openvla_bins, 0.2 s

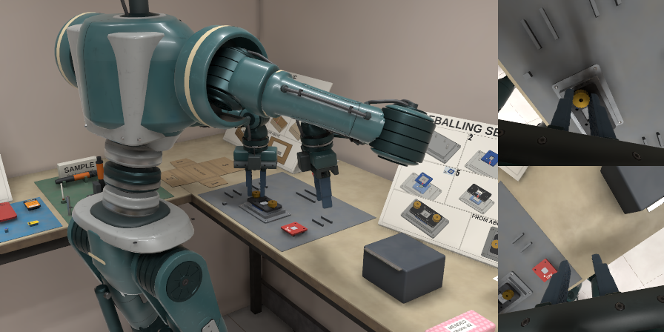R 164 71 1228, 15 92 36, 16 33 -93, 33. L 19 68 1496, 2 94 35, 99 2 -10, 23. Base. Camera 638, -2 -93 -35

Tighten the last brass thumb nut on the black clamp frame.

128 128 128 128 128 128 76 128 128 128 130 207 158 41 128 128 128
